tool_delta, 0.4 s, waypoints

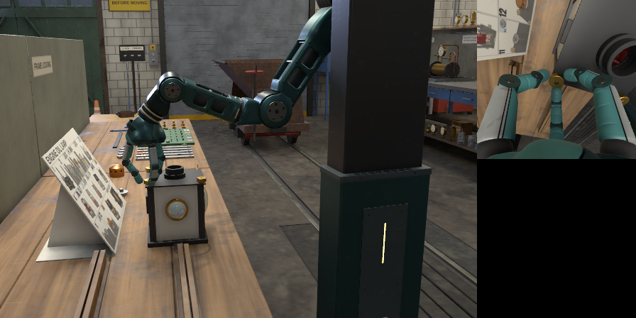R -236 330 1179, 0 100 0, 100 0 0, 27, tips 0 -21 152, 19 11 152, -19 11 152. Base. Camera 517, 0 23 97, 100 1 0

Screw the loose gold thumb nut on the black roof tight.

R500501500499500536480t500508496i491495496m510495495 B500500500
